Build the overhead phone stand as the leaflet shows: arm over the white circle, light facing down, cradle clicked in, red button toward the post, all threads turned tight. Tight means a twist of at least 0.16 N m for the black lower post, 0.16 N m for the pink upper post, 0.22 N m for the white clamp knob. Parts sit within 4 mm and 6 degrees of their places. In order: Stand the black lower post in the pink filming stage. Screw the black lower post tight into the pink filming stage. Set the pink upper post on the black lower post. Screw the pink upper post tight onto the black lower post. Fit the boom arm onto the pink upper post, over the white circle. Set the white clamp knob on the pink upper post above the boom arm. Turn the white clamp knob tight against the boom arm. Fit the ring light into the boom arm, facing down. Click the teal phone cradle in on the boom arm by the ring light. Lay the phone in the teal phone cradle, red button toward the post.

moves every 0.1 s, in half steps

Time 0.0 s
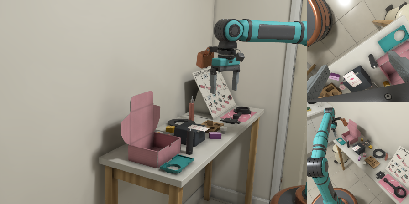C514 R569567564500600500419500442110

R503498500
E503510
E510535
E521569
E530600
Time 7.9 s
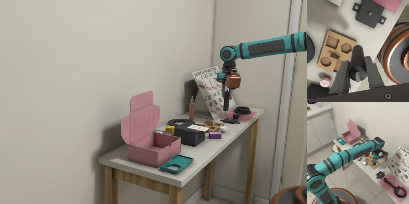C514 R600599685500600499600500509027

R578542628502426500500
R567552605502430498500
R550558581503440499500
R532554548501458498500
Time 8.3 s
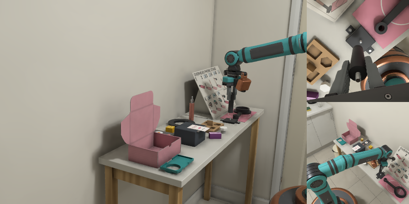C514 R612608704500600500587500550027

R515544524501474498500
R505528508
hold
hold
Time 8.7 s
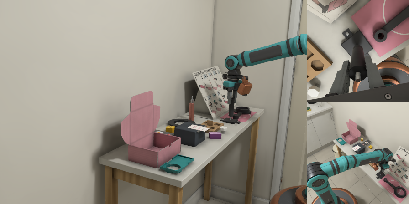C514 R613613706501600500583500556027

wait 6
R498504499
R498510499
R498516499
R501518498
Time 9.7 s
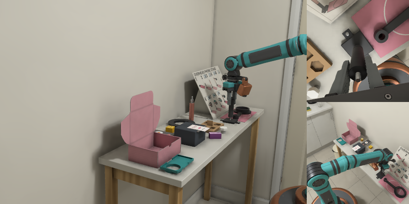C514 R613615706501600500583499556027

R501518498
R501518498
hold
hold
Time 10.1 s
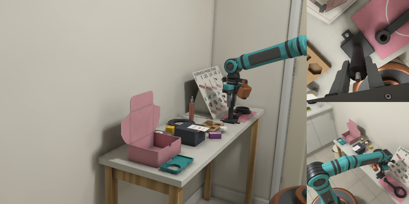C514 R613618706501600500583500556027

hold
R500500500500542500500
R502500501500586500500
R502500501502624501500
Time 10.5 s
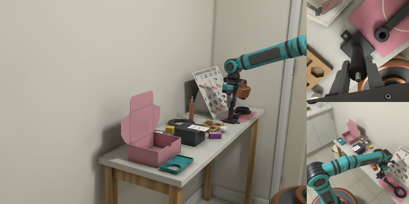C514 R613618706501600500591500542027

R502500501502638501500
R502500501502642501500
R502500500502642500500
R502500500502642500500
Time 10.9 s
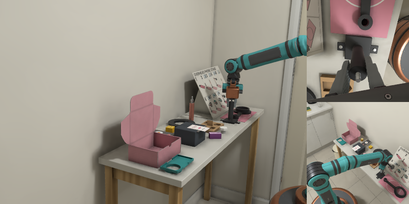C514 R613618706500600500595500468027

R502500499502642499500
R502500499502642499500
R502500499500642500500
R503500500500642500500
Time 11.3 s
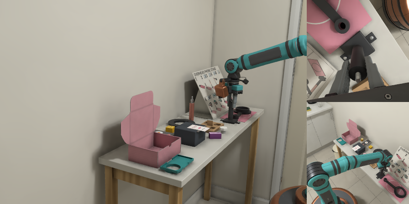C514 R613618705500600499554500416027

R503498499500642500500
R502498499501642498500
R502498498500644498500
R502498500500642498500
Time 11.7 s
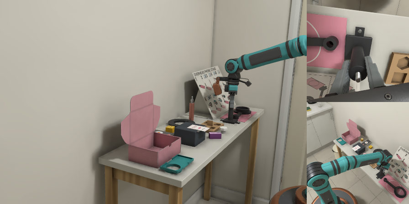C514 R613618705500600500479500402027

R502498499500642500500
R502498499500640500500
R500498500500642500500
R500498500500642500500
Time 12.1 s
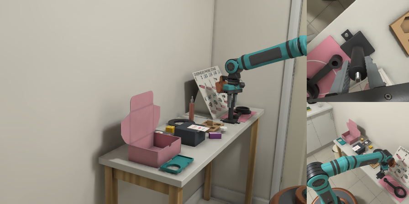C514 R613618705499600500411499454027

R500498500500642500500
R500498500500640500500
R500498500500640500500
R500498500500640500500
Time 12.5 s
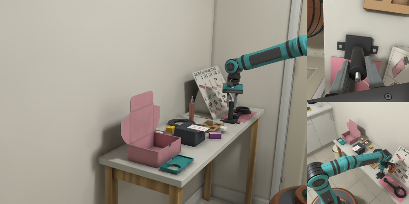C514 R613618705500600500404500529027

R500498500500642500500
R500498500500642500500
R500498500500642500500
R502498501500640500500
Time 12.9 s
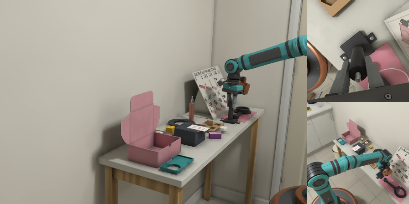C514 R613618705500600501453500588027

R502498501500640500500
R502498501500640500500
R502498500500634500500
R502498500500598500500
